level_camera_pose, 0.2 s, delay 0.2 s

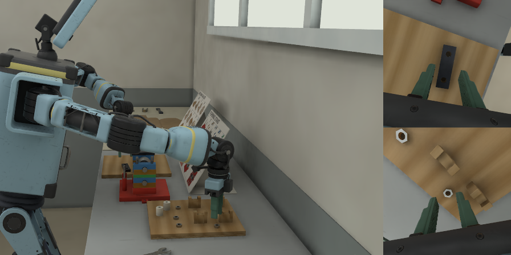R 94 580 1384, -1 100 -1, 39 2 92, 31. L -278 566 1981, 10 94 -33, -97 1 -26, 40. Base. Camera 648, 1 22 98, 100 -3 0
R524645596499600499539502592031 L430641745510594467403501474040 B500500500

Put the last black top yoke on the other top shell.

L430646746510594468404501472040
